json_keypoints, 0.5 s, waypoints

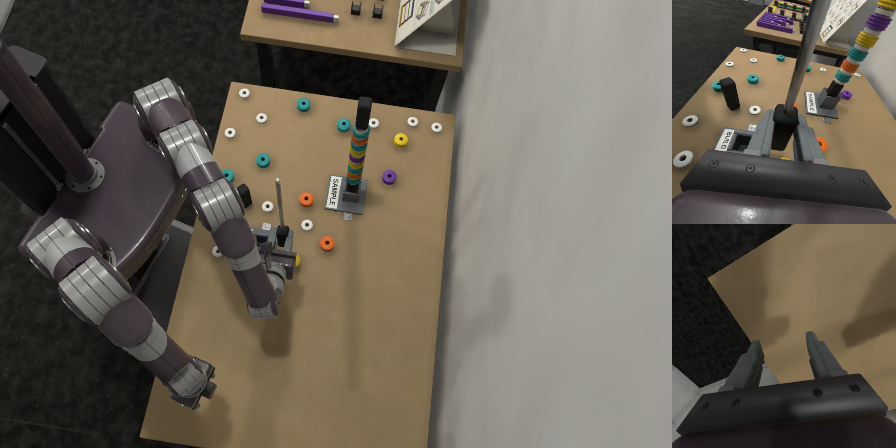R 387 -314 162, 0 0 -100, 0 100 0, 60. L 394 99 151, -23 88 -42, 97 25 -1, 30. Base. Camera 682 -371 1568, -12 36 -93, 92 40 4
{"right": {"points": [387.4, -313.8, 282.4, 387.1, -353.7, 162.4, 387.1, -273.7, 162.5]}, "left": {"points": [421.7, -6.9, 200.9, 417.7, 104.8, 150.9, 369.8, 92.3, 151.2]}, "base": [0.0, 0.0, 0.000]}

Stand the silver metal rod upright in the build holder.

{"right": {"points": [387.1, -313.9, 282.4, 386.9, -354.0, 162.4, 386.9, -274.0, 162.4]}, "left": {"points": [363.0, -21.7, 195.7, 352.7, 88.6, 145.8, 315.8, 78.6, 146.0]}, "base": [-0.1, 0.0, 0.000]}
